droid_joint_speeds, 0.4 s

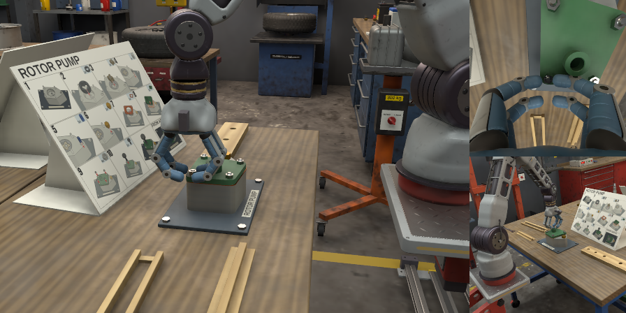R joints -20 26 114 0 39 -164, 769 168 76, 1 0 -100, -100 -7 -1, 14, tips 18 -15 130, 18 15 130, -18 14 130, -18 -15 130. Torso joints 344. Base. Camera 554 924 405, 16 -92 -34, -98 -18 1

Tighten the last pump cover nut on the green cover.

[0.00, 0.01, -0.01, 0.00, 0.00, 0.31, 1.00, 0.000, 0.011, -0.006, 0.000, -0.019, -0.009, 0.000, -0.017, -0.008, 0.000, 0.020, -0.008, 0.000, 0.000, 0.000, 0.000]
